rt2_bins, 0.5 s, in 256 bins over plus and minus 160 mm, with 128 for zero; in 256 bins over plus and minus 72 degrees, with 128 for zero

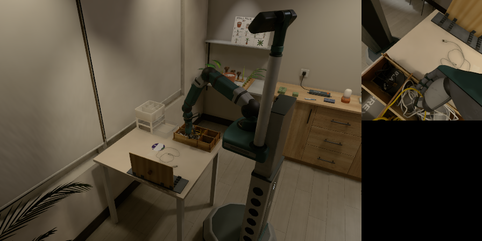R 511 -115 92, -10 -58 -81, -10 81 -57, 18, tips 15 30 124, 23 64 126, 6 63 125. Base. Camera -329 1239 1151, 50 -70 -51, -82 -58 0

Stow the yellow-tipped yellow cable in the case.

0 128 128 128 128 128 128 239 128 132 128 128 121 128 128 122 128 128 128 128
